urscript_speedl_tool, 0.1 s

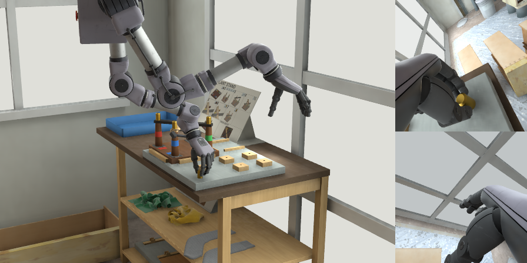R 300 481 1973, 0 100 0, 99 0 15, 96, tips 15 -12 123, 26 105 124, 5 106 125, -16 106 122, -40 102 103. L 8 816 2338, 0 100 0, -63 0 78, 18, tips 14 -27 124, 22 -61 126, 5 -60 126, -11 -40 66, -27 -38 59. Base. Camera 1716, 0 27 96, 100 0 0

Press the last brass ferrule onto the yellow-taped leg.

speedl(in_tool([0.000, 0.000, 0.000, 0.00, 0.00, 0.00]), a=5) # right
rq_move(0) # right
set_thumb([0.000, 0.000, 0.000]) # right
set_index([0.000, 0.000, 0.000]) # right
set_middle([0.000, 0.000, 0.000]) # right
set_ring([0.000, 0.000, 0.000]) # right
set_little([0.000, 0.000, 0.000]) # right
speedl(in_tool([0.000, 0.000, 0.000, 0.00, 0.00, 0.00]), a=5) # left
rq_move(248) # left
set_thumb([0.004, -0.037, -0.008]) # left
set_index([0.000, 0.021, -0.004]) # left
set_middle([0.000, 0.000, 0.000]) # left
set_ring([0.000, 0.000, 0.000]) # left
set_little([0.000, 0.000, 0.000]) # left
set_base([0.000, 0.000, 0.00])
